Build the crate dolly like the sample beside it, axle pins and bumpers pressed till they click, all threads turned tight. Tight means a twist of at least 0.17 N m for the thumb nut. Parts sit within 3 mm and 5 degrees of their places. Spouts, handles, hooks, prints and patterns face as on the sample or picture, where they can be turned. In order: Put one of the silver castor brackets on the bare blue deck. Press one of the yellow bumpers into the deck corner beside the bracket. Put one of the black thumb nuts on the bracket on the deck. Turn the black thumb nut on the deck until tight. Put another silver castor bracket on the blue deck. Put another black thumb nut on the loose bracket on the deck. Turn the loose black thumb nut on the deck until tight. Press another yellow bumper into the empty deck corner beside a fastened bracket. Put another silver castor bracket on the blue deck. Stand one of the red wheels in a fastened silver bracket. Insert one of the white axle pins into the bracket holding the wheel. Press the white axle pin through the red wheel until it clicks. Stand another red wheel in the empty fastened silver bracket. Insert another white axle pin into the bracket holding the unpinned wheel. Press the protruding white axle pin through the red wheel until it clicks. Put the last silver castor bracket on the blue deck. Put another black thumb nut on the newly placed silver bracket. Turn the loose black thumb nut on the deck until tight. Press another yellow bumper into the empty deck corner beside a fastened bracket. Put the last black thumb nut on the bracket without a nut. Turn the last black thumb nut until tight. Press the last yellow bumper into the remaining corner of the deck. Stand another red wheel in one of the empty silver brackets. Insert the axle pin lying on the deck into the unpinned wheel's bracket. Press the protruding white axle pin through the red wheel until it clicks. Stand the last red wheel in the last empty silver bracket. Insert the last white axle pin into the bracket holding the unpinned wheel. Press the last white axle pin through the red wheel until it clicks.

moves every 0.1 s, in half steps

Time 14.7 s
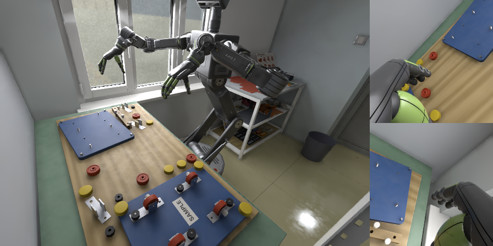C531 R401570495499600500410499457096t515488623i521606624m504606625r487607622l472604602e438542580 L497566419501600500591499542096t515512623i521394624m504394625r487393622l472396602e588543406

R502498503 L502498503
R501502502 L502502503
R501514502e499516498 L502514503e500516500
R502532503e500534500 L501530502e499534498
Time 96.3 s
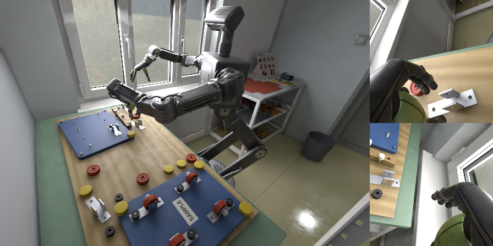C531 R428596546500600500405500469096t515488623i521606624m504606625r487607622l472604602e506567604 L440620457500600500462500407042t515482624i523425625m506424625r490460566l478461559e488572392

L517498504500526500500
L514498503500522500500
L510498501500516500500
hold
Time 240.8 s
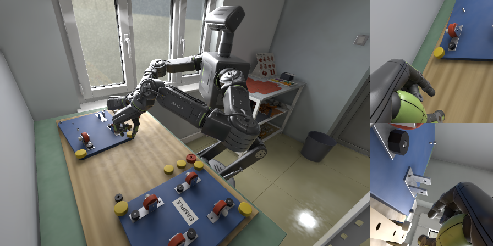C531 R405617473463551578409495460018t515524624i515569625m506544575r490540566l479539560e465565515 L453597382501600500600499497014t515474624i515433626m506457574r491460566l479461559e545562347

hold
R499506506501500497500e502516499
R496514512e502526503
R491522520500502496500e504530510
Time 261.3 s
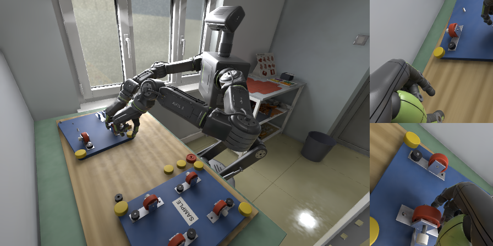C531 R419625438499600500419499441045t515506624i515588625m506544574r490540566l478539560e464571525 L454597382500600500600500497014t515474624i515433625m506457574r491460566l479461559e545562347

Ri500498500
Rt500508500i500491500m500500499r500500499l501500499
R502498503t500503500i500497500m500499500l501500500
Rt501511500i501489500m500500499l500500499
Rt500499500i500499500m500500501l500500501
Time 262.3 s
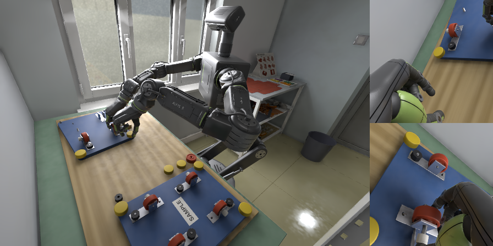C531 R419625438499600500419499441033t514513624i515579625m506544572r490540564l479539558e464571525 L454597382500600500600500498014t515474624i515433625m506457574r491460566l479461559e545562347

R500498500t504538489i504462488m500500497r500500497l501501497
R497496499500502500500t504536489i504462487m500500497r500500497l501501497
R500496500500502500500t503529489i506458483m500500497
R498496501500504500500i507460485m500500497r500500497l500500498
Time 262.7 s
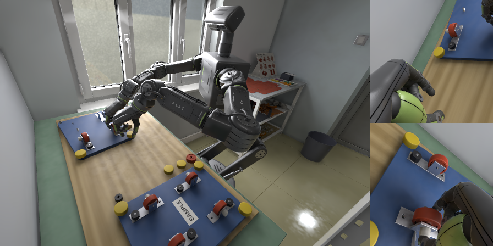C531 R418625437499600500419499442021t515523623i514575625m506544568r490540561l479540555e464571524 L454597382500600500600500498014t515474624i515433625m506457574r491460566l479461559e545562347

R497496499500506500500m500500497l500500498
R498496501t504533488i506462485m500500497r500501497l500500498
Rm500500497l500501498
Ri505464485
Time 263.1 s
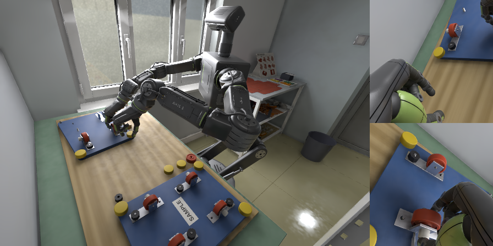C531 R418625436499600500417499444022t514521624i515572625m506544564r490541557l479541552e465571523 L454597382500600500600500497014t515474624i515433625m506457574r491460566l479461559e545562347

Rt504535487m500501498r500501499
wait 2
Rr499501499l500501499
Rt503527492i503472491
Rt501509498i501490498r500501500l500500501
Rt500499500i500501500r501499501l500499501
Rt500497500i501503500
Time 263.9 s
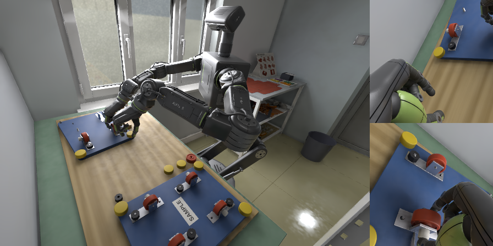C531 R418625436499600500417499444026t515519624i515574625m506545563r491541557l478541552e465571523 L454597382500600500600500498014t515474624i515433625m506457574r491460566l479461559e545562347

Rt500496500i500505500
Rt500492500i500508500m500499505r500499502l500500502
Ri499506500m500499506r499499506l501497503
Rt501497500i500502500m500500506l501499505
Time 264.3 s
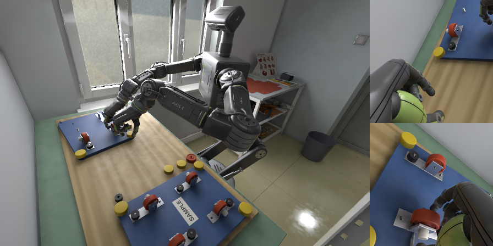C531 R418624437499600500417499444036t515512624i515582625m506544568r490540561l478539554e465571523 L454597382500600500600500497014t515474624i515433625m506457574r491460566l479461559e545562347

Rm500500506
Rm500500505r500500502l500500502
Rm500499504r500500502l500500502
Rt500500501r500500502
Rm500500501r500500502l500500502
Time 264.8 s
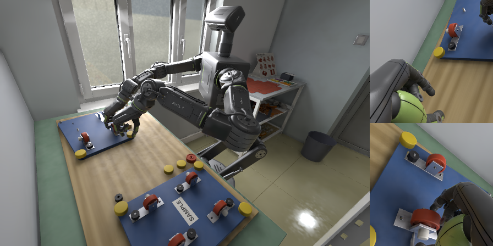C531 R418624437499600500417499444035t515512624i516581625m506543574r490540565l478539558e465571523 L454597382500600500600500497014t515474624i515433625m506457574r491460566l479461559e545562347

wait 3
R503496501
hold
hold
R501498502
hold
R501494502
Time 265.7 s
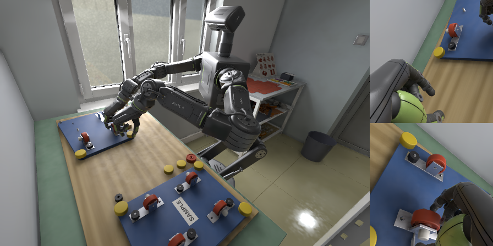C531 R418624436499600500417499444035t515512625i516581625m506544574r490540566l478539559e465571523 L454597382500600500600500498014t515474624i515433625m506457574r491460566l479461559e545562347

R501488502
R501478502
R502470503
R502466503
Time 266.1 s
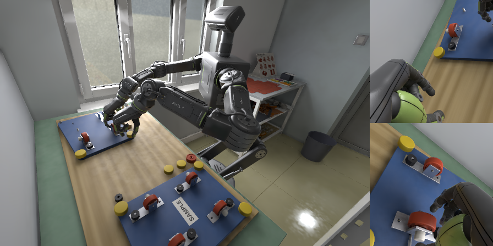C531 R418621436499600500417499444035t515512625i516581625m506544574r490540566l478539559e464569523 L454597382500600500600500498014t515474624i515433625m506457574r491460566l479461559e545562347

R502466503
R501470502
R501476502
R503484501
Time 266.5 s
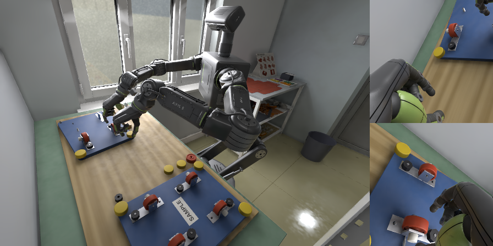C531 R418615436499600500417499444035t515512625i516581625m506544574r490540566l478539559e464566524 L454597382500600500600500497014t515474624i515433625m506457574r491460566l479461559e545562347

hold
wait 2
Ri500501501m500500501
Rt500494501i501508502m499501512
Rt500486500i504515501m499512532
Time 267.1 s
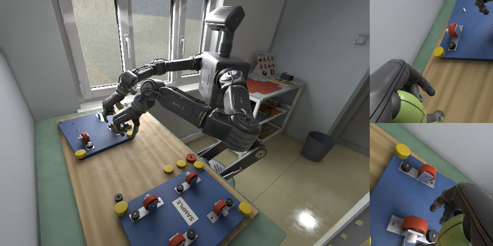C531 R418614436499600500417499444038t515511625i516584626m506543578r490540566l478539559e464566524 L454597382500600500600500497014t515474624i515433625m506457574r491460566l479461559e545562347

Rt500480499i506520499m499541546
Rt500482498i505515498m500554537
Ri504509498m501547517
Ri503503499m501527502
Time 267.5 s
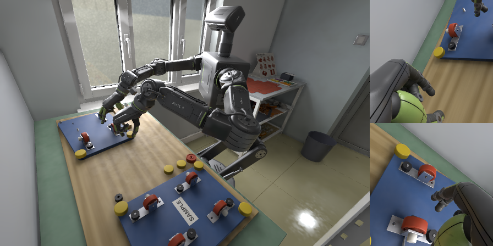C531 R418614436499600500417499444096t515490624i522605625m505595627r490540566l478539559e464566524 L454597382500600500600500497014t515474624i515433625m506457574r491460566l479461559e545562347

hold
hold
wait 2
Ri500503499
R500496504t500508501i500497500m500495500
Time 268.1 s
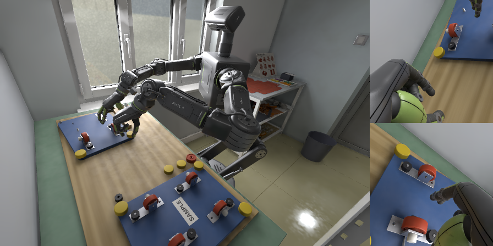C531 R418614436499600500417499444096t515488623i524603625m506606625r490540566l478539559e464566524 L454597382500600500600500497014t515474624i515433625m506457574r491460566l479461559e545562347

R499498517t500516501i500489500m500488500
R498500532500498500500t500515501m500488500
R495500550500496500500t500512500i500493499m500488500e497500544
R492500564500494500500t500513500i500491499m500488500e498494562
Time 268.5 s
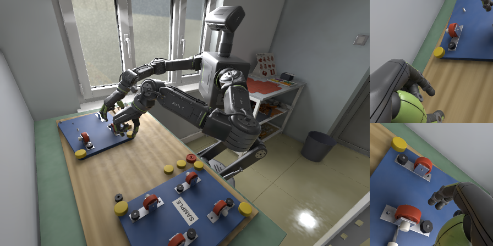C531 R417614444499600500418499442070t515506624i524591626m506591625r490540566l478539559e463566530 L454597382500600500600500498014t515474624i515433625m506457574r491460566l479461559e545562347

R490502579500492500500t500513500i500489500m500488500
R490504591500490500500t500506500i500489500m500488500
R489504596500490500500t500503500i500495500m500495500
R489504596499490498500t500502500i500495500m500495500
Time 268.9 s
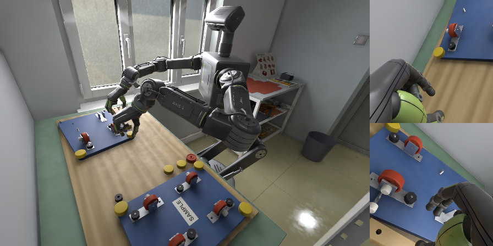C531 R414615463499600500423499437048t515516625i524579625m506579626r490540566l478539559e464567547 L454597382500600500600500497014t515474624i515433625m506457574r491460566l479461559e545562347

R489504596500490500500t500498500i500499500m500499500
R487502597500492500500t500507499i500495500m500495499r500501499l501500499e523496575
R487504597500492500500t500502500i500498500m500498500r500501500l501500500e524492570
R487504597500490500500t500509499i500495499m500495499r500500499
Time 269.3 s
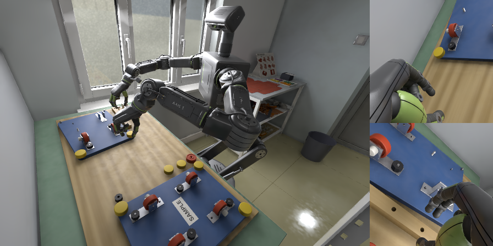C531 R411617484499600500427499432041t515520624i524575625m506575625r490541565l479539559e469566564 L454597382500600500600500497014t515474624i515433625m506457574r491460566l479461559e545562347

R489504596500490500500t500498500i501500500m501501500r500500501
R489504593500490500500i500501500
R491504585500492500500
R491502573500494500500
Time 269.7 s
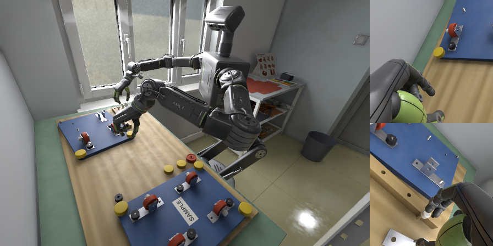C531 R408618503499600500432499427043t515518624i524575625m507576625r490540566l479539559e476567576 L454597382500600500600500498014t515474624i515433625m506457574r491460566l479461559e545562347

R493502558500494500500
R495500541
R497498523
hold
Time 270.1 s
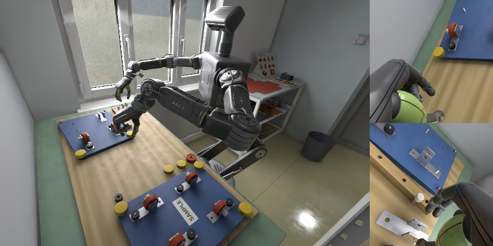C531 R407618511499600500434499425043t515518624i524576625m507576625r490540566l479539559e479567580 L454597382500600500600500498014t515474624i515433625m506457574r491460566l479461559e545562347

hold
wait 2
R501506502499498498500
R500516500
R500528500502500499500
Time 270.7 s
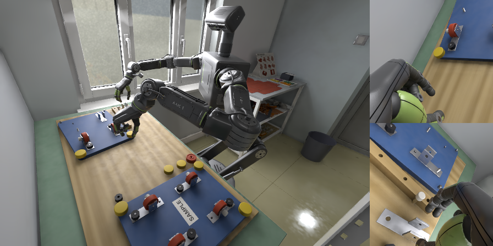C531 R407620511500600499434499425043t515518624i524576625m507576625r490540566l479539559e478568580 L454597382500600500600500497014t515474624i515433625m506457574r491460566l479461559e545562347

R500534500502500499500e495506491
R500534500
R500528500
R503524501
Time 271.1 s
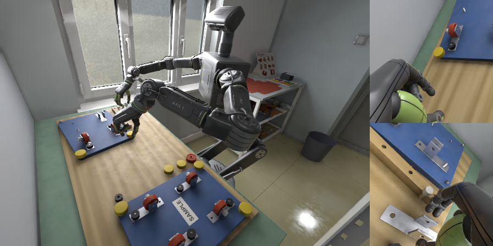C531 R406628510500600500434500425043t515518624i524576625m507576625r490540566l479539559e478570578 L454597382500600500600500498014t515474624i515433625m506457574r491460566l479461559e545562347

R501516502
hold
R503500501
Rt500505500i500495500m500495500
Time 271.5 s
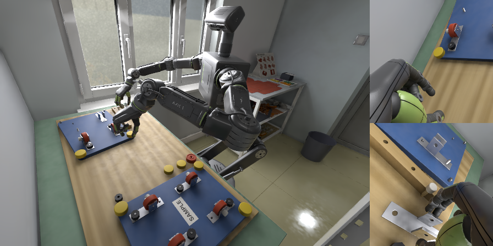C531 R406630510500600500434500425043t515518624i524576625m507576625r490540566l479539559e478571578 L454597382500600500600500497014t515474624i515433625m506457574r491460566l479461559e545562347

hold
Ri500495500m500495500
Rt500504500i500495500m500495500
Ri500495500m500496500
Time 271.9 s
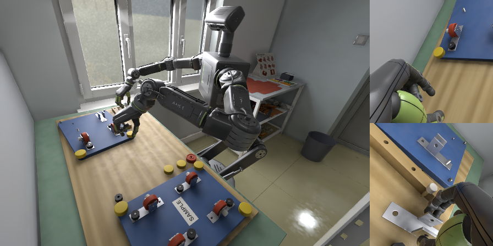C531 R407630510500600500434500425032t515523624i524569625m507570625r490540566l479539559e478571578 L454597382500600500600500498014t515474624i515433625m506457574r491460566l479461559e545562347

Rt500503500i500495500m500495500
Rt499500500i500495500m500495500
Ri500499500m499500500
Rt501514497i499495498m499496498r500500499l500500499
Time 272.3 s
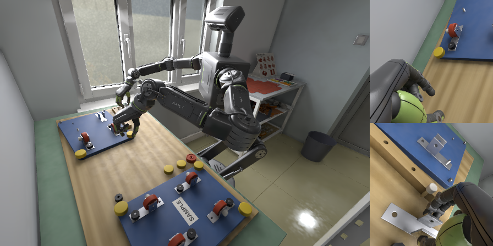C531 R407630510500600500434500425028t515523624i524565626m507566625r490540566l479539559e478571578 L454597382500600500600500498014t515474624i515433625m506457574r491460566l479461559e545562347

Rt503528491i498489496m499490495r500500497l500500497
Rt504535486i498484494m499485493
Rt504533487i498483494r500500497l501500497
Ri498482494m500484493r500500497l501501498
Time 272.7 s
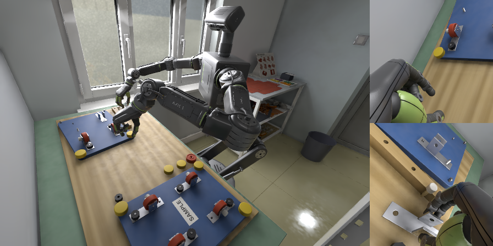C531 R407630510500600500434500425024t515527624i523566625m505566625r490540563l479539556e478571578 L454597382500600500600500498014t515474624i515433625m506457574r491460566l479461559e545562347

Rl501501498
Rt503533487r500500497l500500498
R501496502
R501488502r500501497l500500498
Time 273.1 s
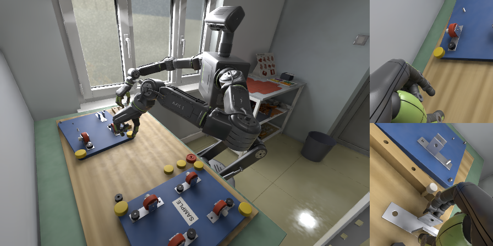C531 R407630510500600500434500425024t515527624i524565625m507566625r490540560l479540554e478571578 L454597382500600500600500497014t515474624i515433625m506457574r491460566l479461559e545562347

R501478502
R505466504
R508458509500504500500t504533487r500501498l500501499
R514452519500508500500 L501498502
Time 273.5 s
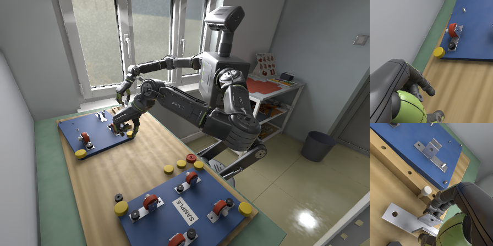C531 R407624511500600500433500426024t515527624i524565625m507566625r490541557l479540552e479569580 L454597382500600500600500498014t515474624i515433625m506457574r491460566l479461559e545562347

R522450531500512500500
R534454547500518500500r499501499l500501499
R542456557500524500500
R546460563499526498500
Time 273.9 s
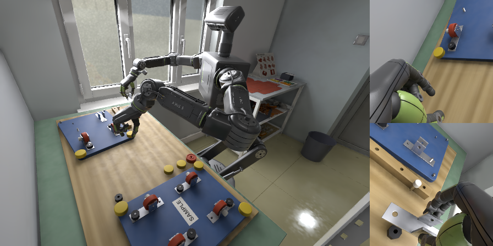C531 R414615521500600500424500435024t515527624i524565625m507566625r490542556l478542551e486564590 L453597382500600500600500498014t515474624i515433625m506457574r491460566l479461559e545562347

R547462565499528498500
R544468560500526500500
R539472551500522500500
R530476541502516499500
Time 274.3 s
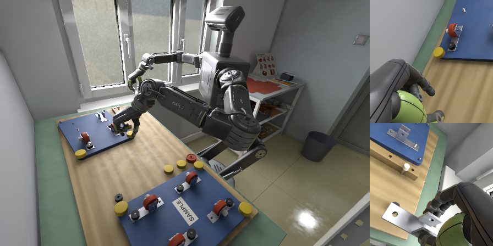C531 R423608533500600500413500451024t515527624i524565625m507566625r490542556l478542551e498560600 L453597382500600500600500498014t515474624i515433625m506457574r491460566l479461559e545562347

R519482528502510499500
R511490514500506500500
hold
hold
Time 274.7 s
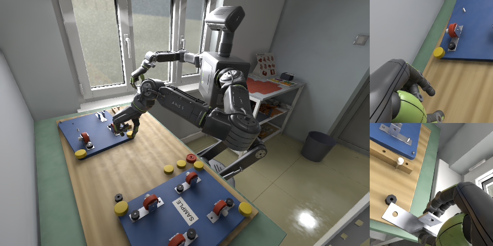C531 R425606537500600500410500456024t515527624i524565625m507566625r490542556l478542551e502559602 L453597382501600500600499498014t515474624i515433625m506457574r491460566l479461559e545562347

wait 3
L503498498
R502498499
hold
hold
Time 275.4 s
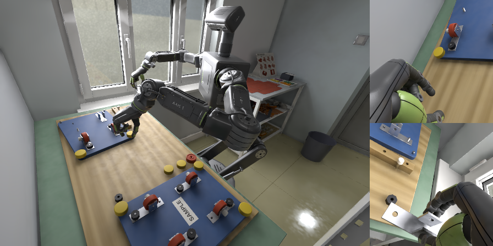C531 R425606537500600500410500456024t515527624i524565625m507566625r490542556l478542551e501559602 L454597382500600500600500497014t515474624i515433625m506457574r491460566l479461559e545562347

hold
B500500502
B500499508
B500498518
R503496501 B500497528
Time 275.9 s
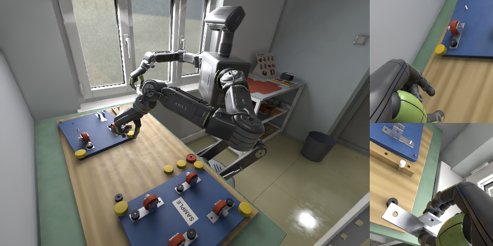C531 R424606534500600500412500453024t515527624i524565625m507566625r490542556l478542551e498559601 L456597379501600500600499500014t515474624i515433625m506457574r491460566l479461559e549562347

B500497537
B501496544
B501495552
B501494559
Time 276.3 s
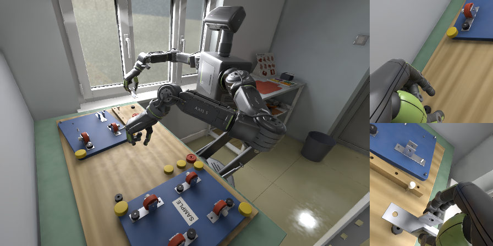C531 R419606520500600500417500444024t515527624i524565625m507566625r490542556l478542551e483559594 L467597370500600500599500511014t515474624i515433625m506457574r491460566l479461559e565562349

B500493566
L503496501 B500493571
B501493575
Rt505533487r500501500 B501493577
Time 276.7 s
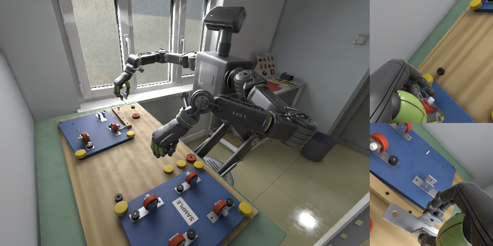C531 R412606490500600500433500426024t515527624i524565625m507566625r490542556l478542551e460559578 L495597355500600500594500534014t515474624i515433625m506457574r491460566l479461559e593562356

B501492580
L501498502499502498500 B501492581
B501492581
L501498502500500500500 B501492579
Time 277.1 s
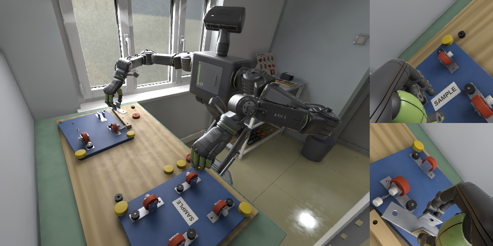C531 R413606457500600500452500412024t516527624i524565625m507565625r490543556l478542551e438559554 L526597346501600500584499555014t515474624i515433625m506457574r491460566l479461559e620562371

B501493577
B501493574
B501493569
B501494563
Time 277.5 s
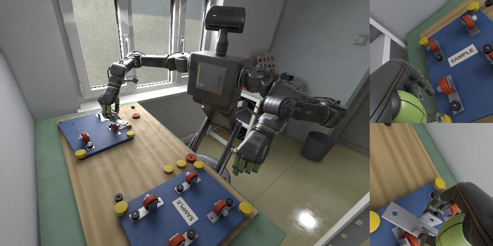C531 R420606431500600500471500404024t516527624i524565625m507565625r490543556l478542551e424559528 L553597345501600500571499571014t515474624i515433625m506457574r491460566l479461559e643562390

B500495557
B500495550
B500496542
B500497533
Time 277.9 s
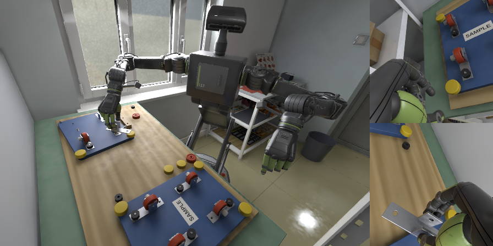C531 R431606410500600500489500401024t516527624i524565625m507565625r490543556l478542551e418559508 L577597349501600501557499582014t515474624i515433625m506457574r491460566l479461559e655562407

B500498525
B500498515
B500499506
hold
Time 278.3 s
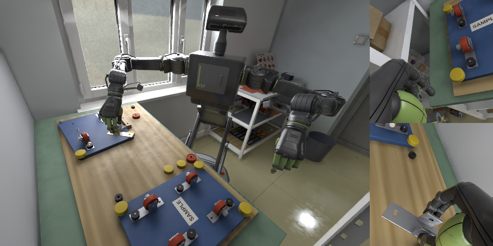C531 R434606404500600500494500400024t516527624i524565625m507565625r490543556l478542551e416559502 L583597350501600501553499585014t515474624i515433625m506457574r491460566l479461559e659562412

hold
hold
R485498509500504500500
R467498518500510500500
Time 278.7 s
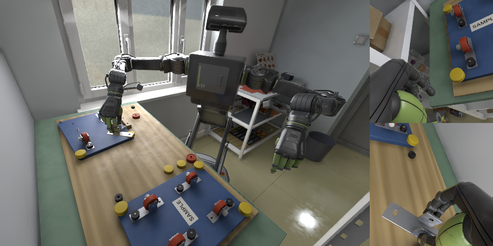C531 R433606404500600500493500400024t516527624i524565625m507565625r490543556l478542551e416559503 L583597350501600501553499585014t515474624i515433625m506457574r491460566l479461559e659562412

R448500527500514500500
R434500534500518500500
R416498540498524501500
R405498544498526501500
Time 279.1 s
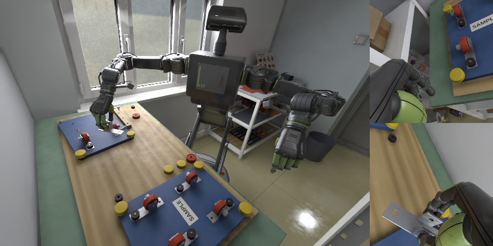C531 R419607411500600500479500402024t516527624i524565625m507565625r490543556l478542551e417558511 L583597350501600501553499585014t515474624i515433625m506457574r491460566l479461559e659562412

R401498549500528500500
R401498549500528500500
R401498549500528500500
R401498549501528502500
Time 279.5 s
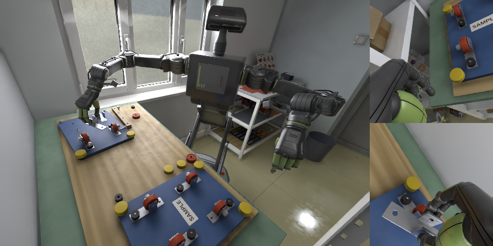C531 R397607421500600500459500409024t516527624i524565625m507565625r490543556l478542551e418556519 L583597350501600501553499585014t515474624i515433625m506457574r491460566l479461559e659562412

R402496546499528503500
R402498546498528501500
R406506546500526500500
R412516544501526502500
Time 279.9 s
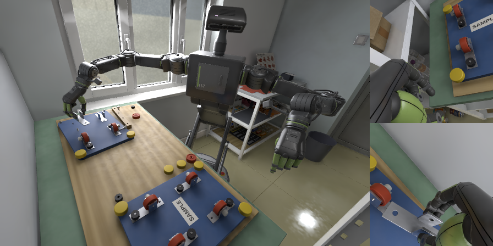C531 R378608430500600499443500418024t516527624i524565625m507565625r490543556l478542551e418556521 L583597350501600501553499585014t515474624i515433625m506457574r491460566l479461559e659562412

R425522539501522502500
R439526530500518500500
R457524522498512501500
R472522515499508503500t503533487m498485494
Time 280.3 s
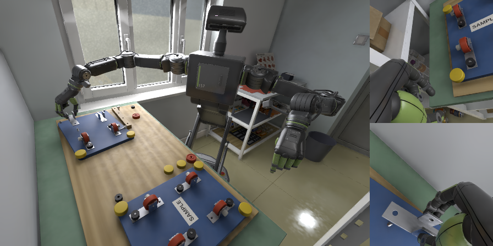C531 R361614438500600499431500428024t516527624i524565625m507565625r490543556l478542551e418557520 L583597350501600501553499585014t515474624i515433625m506457574r491460566l479461559e659562412

R486512508
R499500503500502500500
hold
R503494501
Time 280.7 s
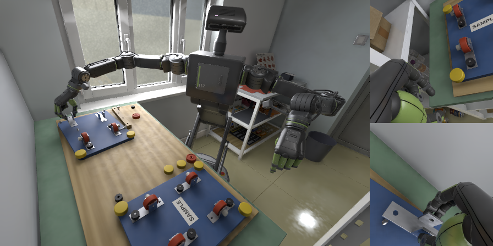C531 R359616438500600500429500430024t516527624i524565625m505565625r490543556l478542551e418557519 L583597350501600501553499585014t515474624i515433625m506457574r491460566l479461559e659562412

R501496502
R507502503
R513510506497498499500
R514512508497496499500
